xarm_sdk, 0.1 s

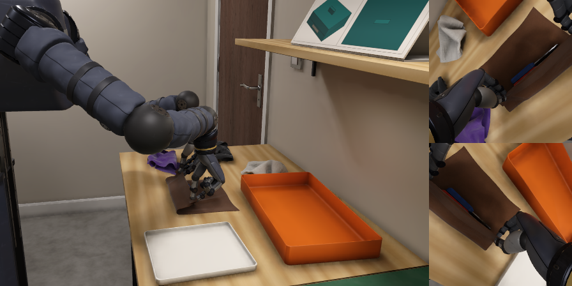R 442 -119 47, -52 -9 -85, 84 14 -53, 0, tips 16 41 123, 17 55 124, 7 45 63, -10 43 56, -22 41 50. L 436 90 47, -52 6 -85, -85 10 52, 0, tips 15 -41 125, 21 -53 126, 5 -51 126, -13 -47 121, -27 -49 109. Base. Camera 265 -1173 520, 20 94 -28, 98 -20 2
right.set_servo_cartesian([441.9, -119.2, 47.4, -148.1, 0.1, 99.6])
right.set_gripper_position(0)
right.move_thumb(16.0, 40.7, 123.1)
right.move_index(17.1, 54.6, 124.4)
right.move_middle(6.6, 44.6, 62.9)
right.move_ring(-9.7, 42.7, 55.5)
right.move_little(-21.6, 41.4, 50.5)
left.set_servo_cartesian([436.1, 90.4, 47.2, 148.4, 0.0, -96.5])
left.set_gripper_position(0)
left.move_thumb(14.6, -40.6, 125.1)
left.move_index(21.0, -52.9, 126.1)
left.move_middle(4.7, -51.1, 126.5)
left.move_ring(-12.7, -47.2, 121.2)
left.move_little(-27.1, -48.7, 108.7)
base.move(0.0, 0.0, 0.0)

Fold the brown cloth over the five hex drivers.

right.set_servo_cartesian([442.1, -119.1, 47.4, -148.1, 0.1, 99.6])
right.move_thumb(16.6, 52.5, 118.1)
right.move_index(18.8, 42.6, 118.9)
right.move_middle(6.6, 44.7, 63.4)
right.move_ring(-9.8, 42.2, 56.5)
right.move_little(-21.2, 41.4, 50.4)
left.set_servo_cartesian([436.2, 91.5, 47.2, 148.5, 0.1, -96.5])
left.set_gripper_position(5)
left.move_thumb(17.1, -58.1, 117.6)
left.move_index(20.4, -43.5, 121.9)
left.move_middle(4.2, -46.6, 123.0)
left.move_ring(-12.7, -50.1, 121.6)
left.move_little(-28.0, -51.7, 109.2)
